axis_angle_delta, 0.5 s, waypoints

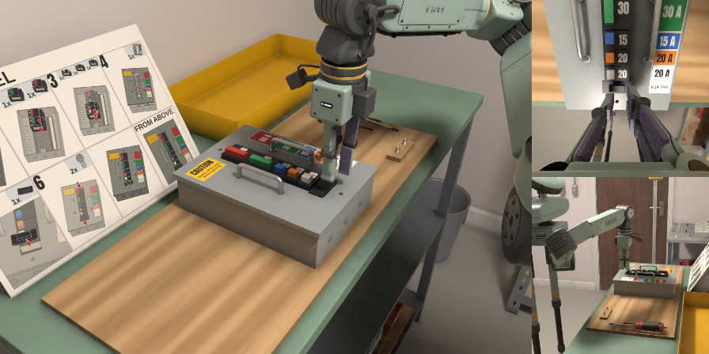R 536 -4 130, 1 0 -100, -6 -100 0, 20. Base. Camera 300 608 548, 42 -71 -56, -86 -50 0

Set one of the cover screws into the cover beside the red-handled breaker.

position: -1.8 -18.7 -1.0; rotation: 0.00 0.03 1.00 14.6; gripper: 2.0
base: 0.0 0.0 0.0
